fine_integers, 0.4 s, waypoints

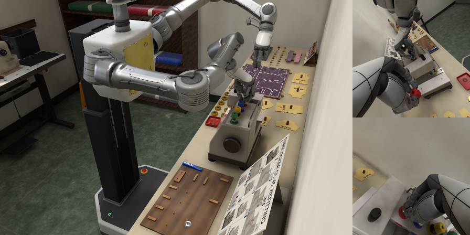R 562 98 259, 0 0 -100, 100 1 0, 1, tips 17 43 134, 26 60 136, 6 62 135, -11 47 60. L 566 321 328, 0 0 -100, -13 99 0, 14, tips 16 -34 133, 26 -64 135, 7 -64 135, -11 -46 60. Base. Camera 804 -996 894, -38 74 -55, 90 44 -4
56194,9837,25898,22144,22275,-10,147,1730,4317,13440,2626,6011,13615,617,6157,13479,-1064,4688,6027,56595,32142,32809,2022,-31346,44,1385,1586,-3381,13348,2646,-6389,13538,708,-6383,13544,-1149,-4636,5997,0,0,0

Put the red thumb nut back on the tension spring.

56170,9814,25343,22153,22277,-17,0,1730,5716,12941,2380,5121,13280,632,5536,13203,-1063,4629,6038,56582,32111,32823,2020,-31346,43,0,989,-4492,13034,2492,-5955,13387,653,-5833,13268,-1151,-4615,6020,4,-9,-2
